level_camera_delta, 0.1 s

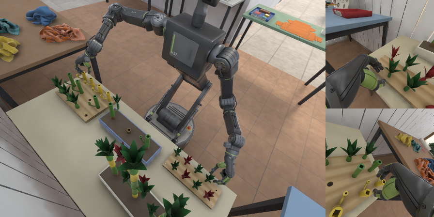R -423 746 831, 0 100 -1, -100 0 6, 37, tips 15 21 124, 24 73 125, 7 73 125, -10 40 66, -21 39 60. L 382 838 222, -60 77 -22, -33 1 94, 28, tips 15 -25 125, 24 -68 125, 6 -68 125, -10 -41 66, -21 -39 60. Base. Camera 872, 10 79 61, 99 -13 0

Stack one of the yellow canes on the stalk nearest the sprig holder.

R473515532500502500501t500500500i500500500r500500500l500500500 L500500500500500500501t500500500i500500500r500500500l500500500 B500500500
